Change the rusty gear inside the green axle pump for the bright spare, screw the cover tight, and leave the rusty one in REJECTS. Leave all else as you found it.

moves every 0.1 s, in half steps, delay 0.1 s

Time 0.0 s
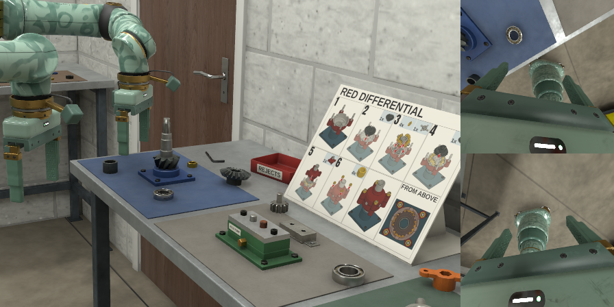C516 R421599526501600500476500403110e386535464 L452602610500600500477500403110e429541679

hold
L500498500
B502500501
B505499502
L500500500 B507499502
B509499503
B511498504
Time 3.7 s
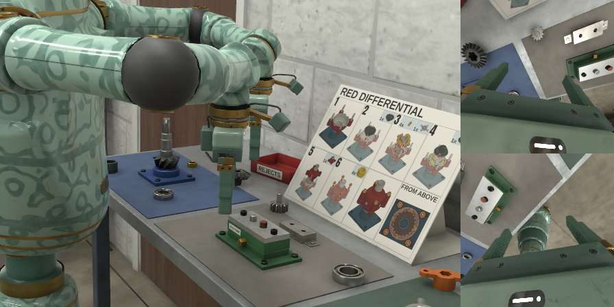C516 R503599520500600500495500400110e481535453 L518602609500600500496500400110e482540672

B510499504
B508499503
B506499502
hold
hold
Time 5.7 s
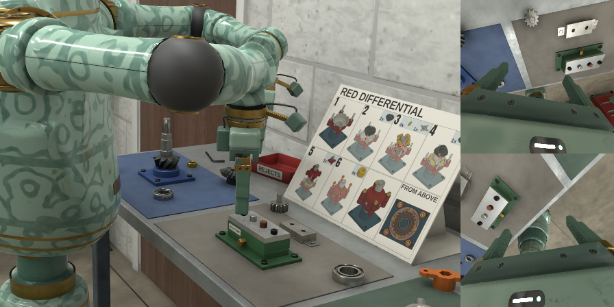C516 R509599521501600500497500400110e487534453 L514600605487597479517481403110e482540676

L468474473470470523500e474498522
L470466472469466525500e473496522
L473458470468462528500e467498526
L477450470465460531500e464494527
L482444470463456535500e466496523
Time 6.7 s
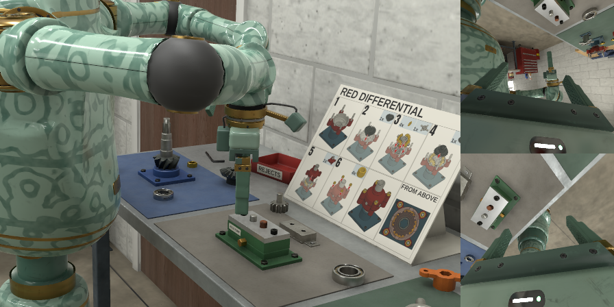C516 R509599521500600500497500400110e487535453 L506571591488548413592473472110e464538689

L544414514453440557500e447500523
L553418531451438561500e445500520
L560424546450438564500e444498519
L564436563449438566500e440498518
L565450578446438569500
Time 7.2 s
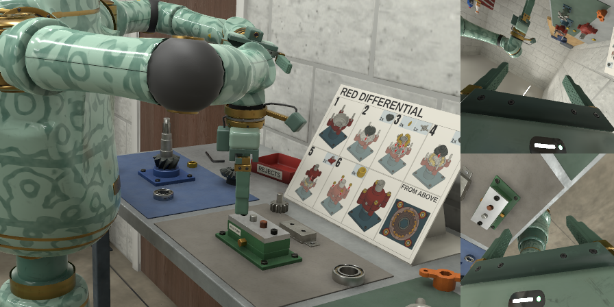C516 R509599521501600500497500400110e487535453 L520550599527509404591530529110e450537695

L560464589445440571500
L554482600443442572500
L544500609439442575500
L531518610439444577500
L518532611440446574500
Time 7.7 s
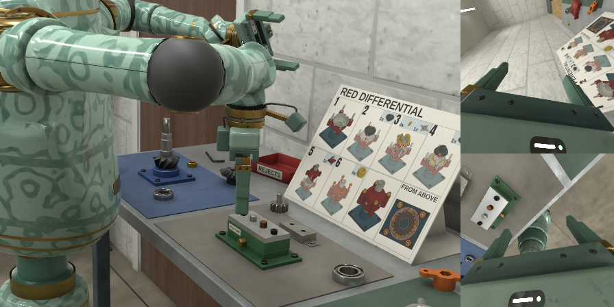C516 R509599521501600500497500400110e487535453 L535545625574500432526592528110e433537697

L503550610443446571500
L490564616453444568500e436506495
L476574621473444565500e438502494
L459578619493450559500e448498491
L446572610505460555500e450496492
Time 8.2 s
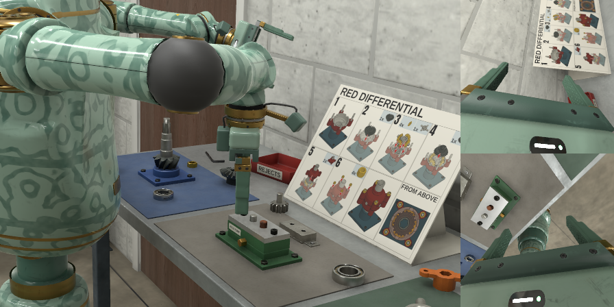C516 R509599521501600500497500400110e487535453 L532561657590534472461590484110e417538697

L432564600510468553500e457496490
L420558587510472553500e457496490
L412548574509478550500e466494489
L406542563507482550500e466492489
L402534551506488547500e464492488
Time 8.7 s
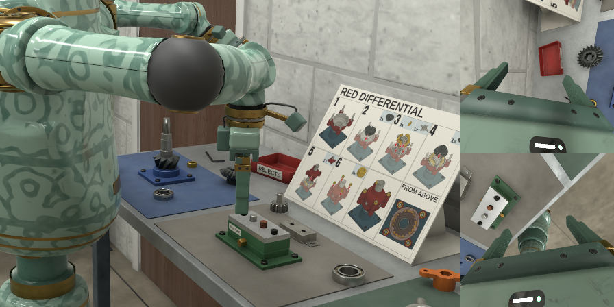C516 R509599521501600500497500400110e487534453 L511578681567574497428564473110e404537694

L401524542505492544500e466490487
L402516533503496542500e471494487
L407510525502498539500e476496489
L411504520501500537500e478494490
L419498516501502532500e478490490
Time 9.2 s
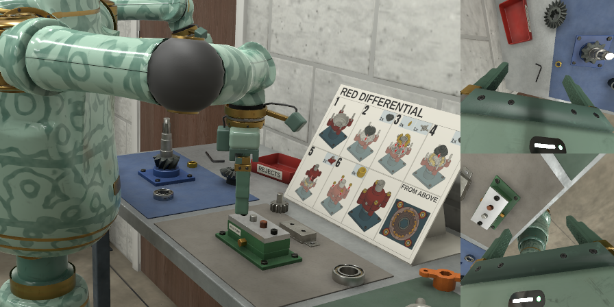C516 R509599521501600500497500400110e487535453 L485583690534594502411533469110e395535690

L424496514500504528500e481492488
L434494511501506526500e482492491
L441492510500506523500e486492492
L448492508499506519500e490494492
L457492507501504515500e490494492
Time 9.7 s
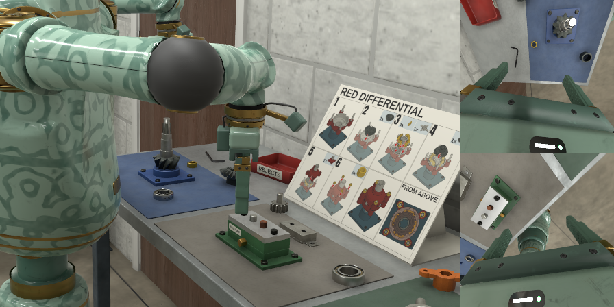C516 R509599521501600500497500400110e487534453 L466582693510599500404510472110e389533687

L464492504499504513500e489496494
L471492504500504511500e495494496
L478494502499504508500e494498498
L487496501
hold
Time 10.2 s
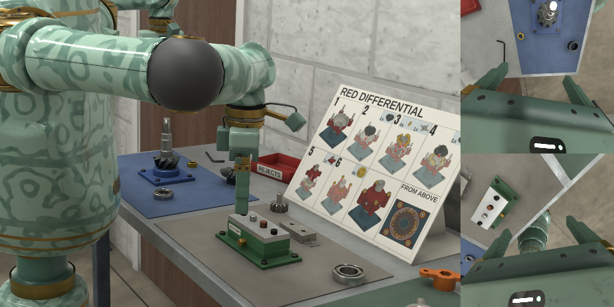C516 R509599521501600500497500400110e487534453 L458580694501600500403501476110e386533685

L497500501501500503500
hold
L500500500500500500500
hold
L506504502500500500460
L515512510500500500460
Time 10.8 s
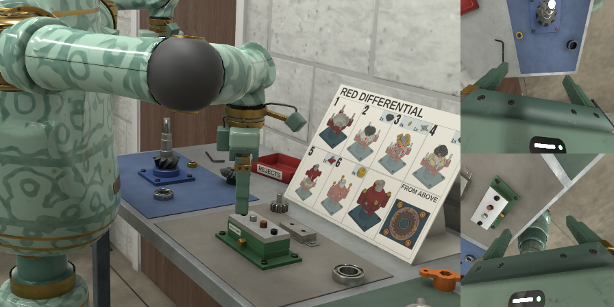C516 R509599521501600500497500400110e487534453 L457580694500600500403500476110e386532685

L535530522500500500460
L556550538500500500460
L571564548501500498460e571530533
L579570551501500498484e580532532
L581572552
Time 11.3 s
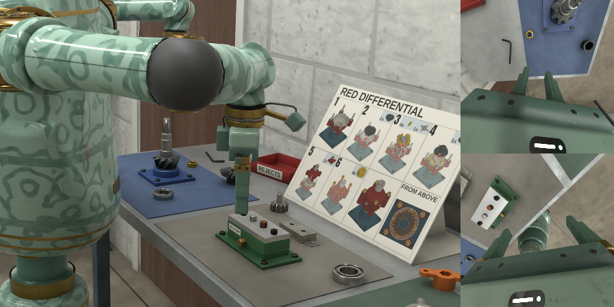C516 R509599521501600500497500400110e487535453 L469590702500600499403499476030e397536691

L579574551
L568572547
L550566536
L532562523
L517562511
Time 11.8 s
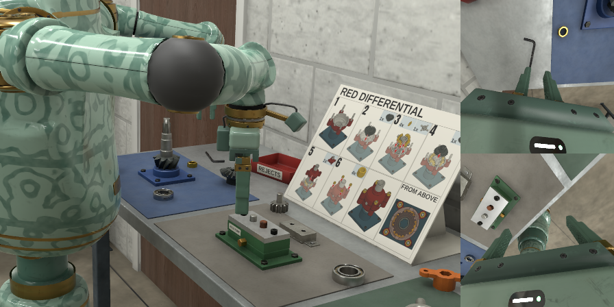C516 R509599521501600500497500400110e487535453 L487610714499600499403499476026e419539697

L507558505
L502548501
L500532500
L500514500
hold
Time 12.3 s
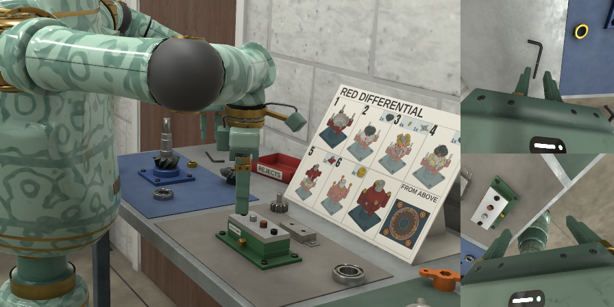C516 R509599521501600500497500400110e487535453 L490624716500600500403500476026e427539698

hold
hold
hold
L498510499
L498522499
L498534499
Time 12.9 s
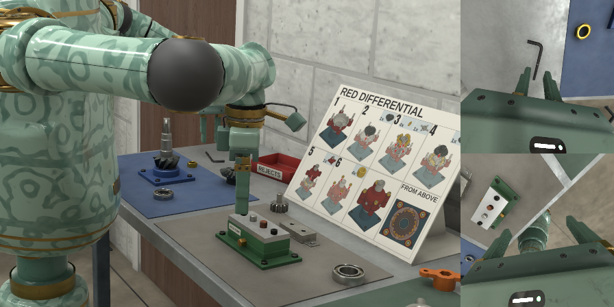C516 R509599521501600500497500400110e487535453 L490626715500600500403500476026e427539698

L498538499
L498534499
L500526500
L498522499
L500516500
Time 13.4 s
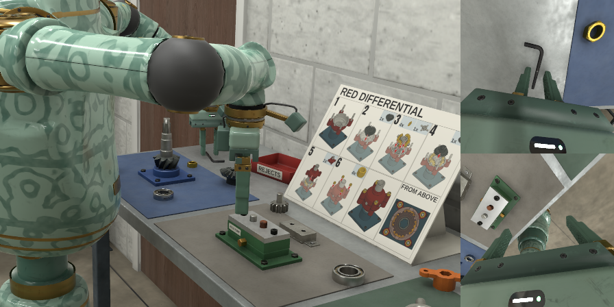C516 R509599521501600500497500400110e487535453 L489635716500600500403500476026e432540697

L500510500
hold
hold
L498500499498500499474
hold
hold
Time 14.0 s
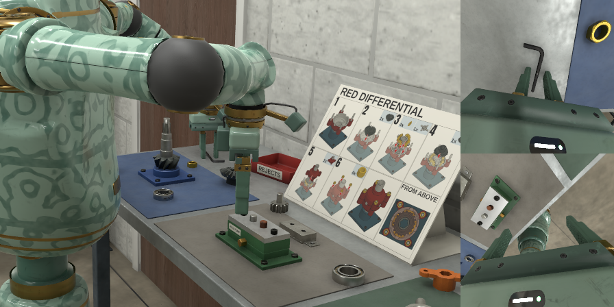C516 R509599521501600500497500400110e487535453 L489637715500600500403500476018e433540697

hold
hold
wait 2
R497498503502502501500
R493496508505504504500
R488496515509506505500e499498497
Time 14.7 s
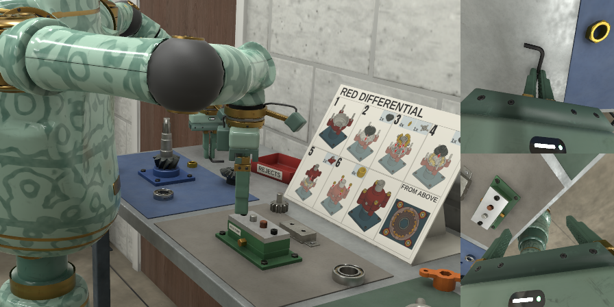C516 R509599521500600501496501400110e487535453 L489637715500600499403500476006e433540697

R483494521512510509500e499496497
R479490528515514512500e498498495
R474486535520516514500e496500494 L500500500
R469480542523518517500e496500494
R465474547524522522500e497502497
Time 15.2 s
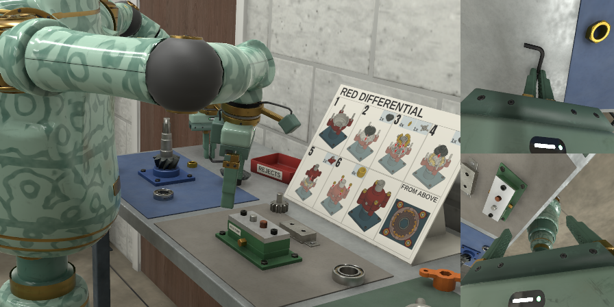C516 R504597528492599514485513402110e487534452 L489637715500600499403500476006e433540697

R463466552526528527500e496500494
R461458558531532531500e494498493
R462450561531534535500e493500489
R463436563532538540500e493500491
R467424565534542547500e493500491
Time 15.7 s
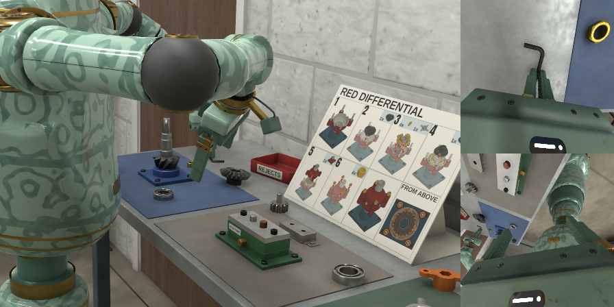C516 R494587543476587543454529416110e486534451 L489637715500600499403500476006e433540697

R471414564533546553500e492500488
R479402562533548560500e492502488
R489392558533548566500e492500493
R501386554533550572500e492504488
R515382544532552579500e490504488
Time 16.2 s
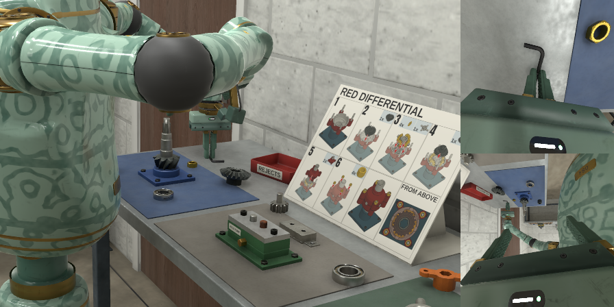C516 R488563560466553578413514453110e484533449 L489637715500600499403500476006e433540697

R528380534530550584500e490502488
R543382523528548590500e490504488
R555392512528546596500e490506488
R566404501527546598500e489502489
R574420492526542600500e490504488
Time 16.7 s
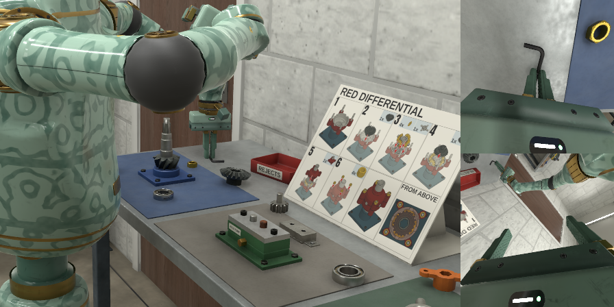C516 R497532568486506599416447491110e482533446 L490637715500600499403500476006e433540697

R579436483525540604500
R582456475524538605500
R578476470522536605500
R571498465522534605500
R561514463521534604500e491508490
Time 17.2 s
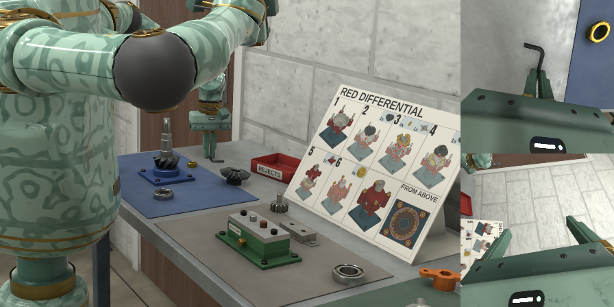C516 R518517563528489595494401491110e479532443 L489637715500600499403500476006e433541697

R549530461519532601500e490506492
R534544461516528598500e490504492
R520552465513528595500e492498493
R506556468509526589500e494500493
R490556469507524584500e492498493
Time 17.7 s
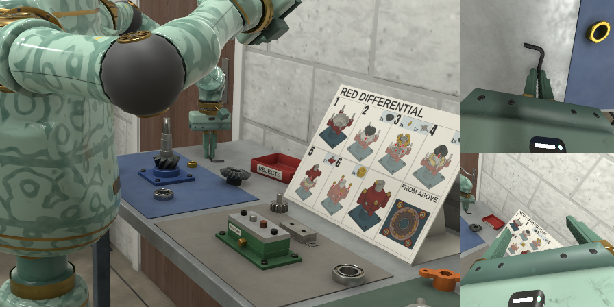C516 R530526552555514582570438464110e476533440 L489637715500600499403500476006e433540697

R478558468506524581500e490494492
R470554472502522574500e492496493
R462552475500518568500e493496495
R458546476497516563500e494500493
R453538476495516558500e497500497
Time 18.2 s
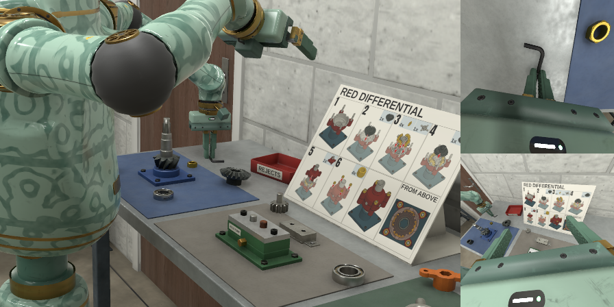C516 R523541544549549573583499445110e474532438 L489637715500600499403500476006e433540697

R453534478495514552500e495498496
R454526480494512545500e495494496
R458522482494510538500e496496499
R463518484494508532500e497502497
R467514485494506528500e500502500
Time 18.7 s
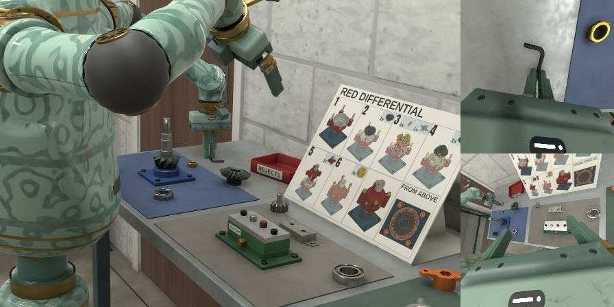C516 R511550538530569565567533434110e472532437 L489637715500600499403500476006e433540697

R472510489494504521500
R479506492496502516500
R487504495498502510500
R493500497
R496500499499500502500
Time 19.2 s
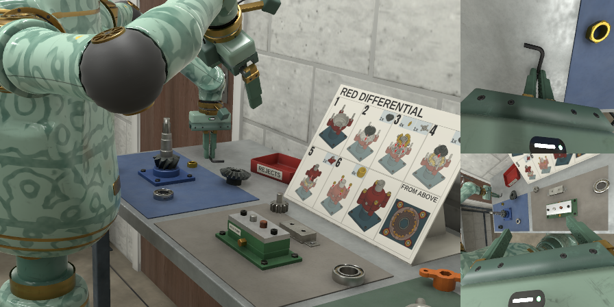C516 R505553535520576562557542430110e471531437 L489637715500600499403500476006e433540697

hold
hold
R503508508500500500460 L500482500
R506520517500500500460 L500460500
R512532530500500500460 L498426499
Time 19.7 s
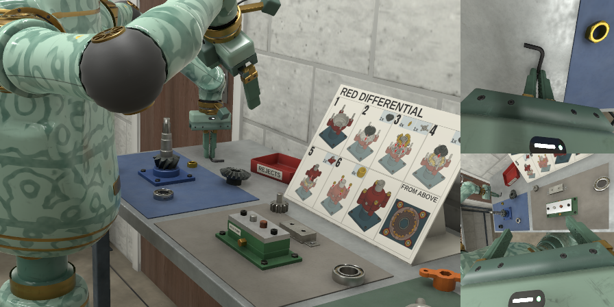C516 R504553536519577561557543430094e472532437 L490636715500600499403500476006e432540697

R517540541500500500460 L499398497
R522540545500500500460 L499382497e456496496
R522536543500500500485 L502380490499502502500e468500499
R520528533 L506390462494504504500e483500500
R513520522 L508408428488508504500
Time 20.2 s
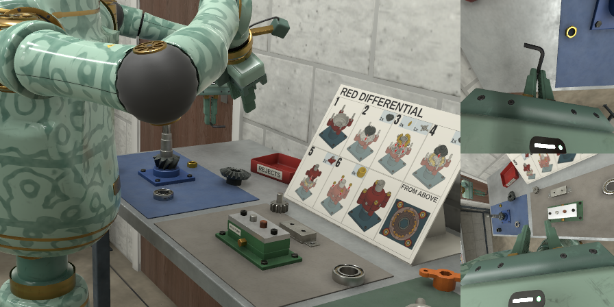C516 R509563546518577561557543430030e481536445 L490609714501600499403501476006e421539697

R507510511 L512440400483510504500
L515468382481512506500
L517486372478514507500
L516492367476514506500
L516494367476512506500
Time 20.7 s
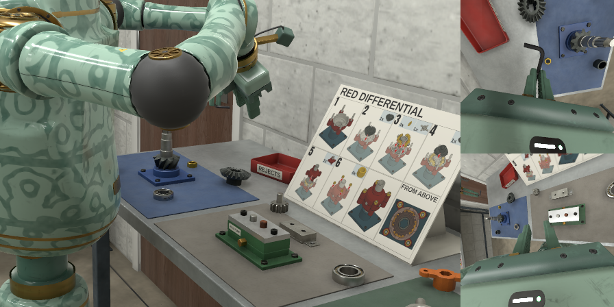C516 R511566549519577561557542430027e483538448 L493594688496599486401494486006e423537698

L516492367477512504500
L516492367476514502500
L516492367476514502500
L515492369476512502500
L516492367476512502500
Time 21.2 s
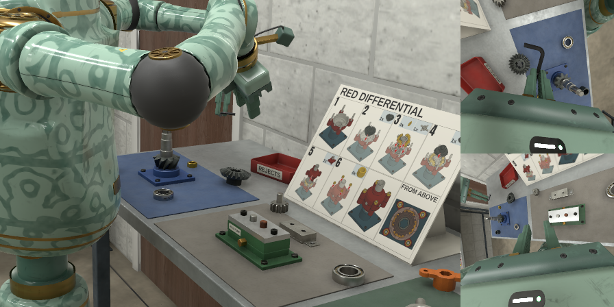C516 R511566549519577561557542429027e483538448 L498592653490594467401490500006e436536697

L515492369476512502500e577498484
L515490369476512502500e581494477
L517490370477510500500
L515490369475510499500
L515490369475510499500
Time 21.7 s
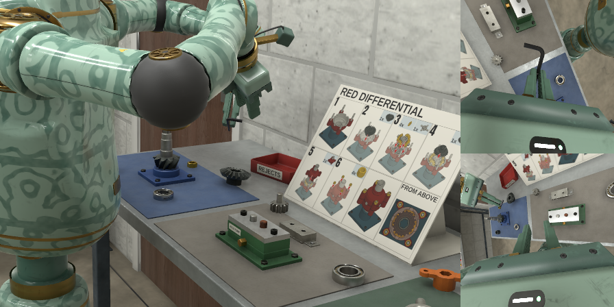C516 R511566549519577561557542429027e483538448 L503590618485585450401490513006e457536692

L515490369475510499500
L517490370475510499500
L517490370475510497500e578518440
L516490373475508497500e571518437
L513490385477506498500e563518436
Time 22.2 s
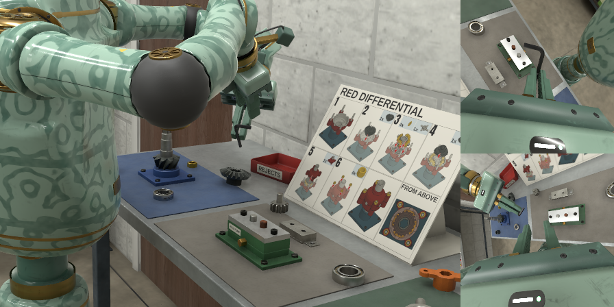C516 R512566549519577561557542429027e483538448 L508588583479573435403495525006e479540679

L510492412484504498500e545520449
L507494443488502498500e529514464
L502496471e513508483
hold
hold
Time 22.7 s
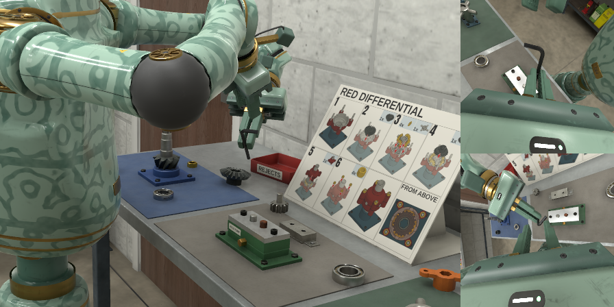C516 R511566549519577561557542430027e483538448 L510586563478564427404500529006e490544667

hold
R497504501503510508500
R496512505506526519500
R497524507510546536500
R496532511515562551500
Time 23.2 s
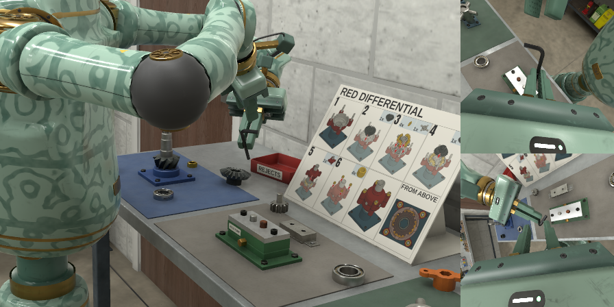C516 R511568550519577561542550424027e483538448 L510586563478564426404500529006e490544667

R496534511516568555500
R496532511515562551500e505516510
R500532517511540532500
R502532522505518515500
R505528521
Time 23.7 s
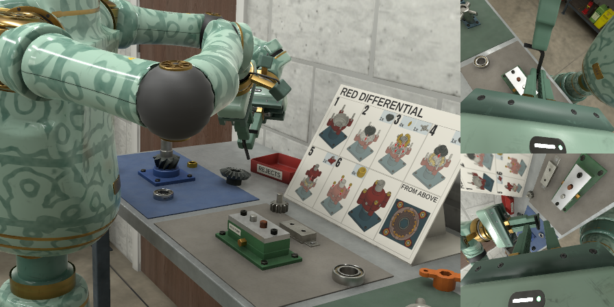C516 R511578554519576562480565426027e485542450 L510586563478564426404500529006e490544667

R506520519
R503510510
R499502502500500500474
R498500499
hold
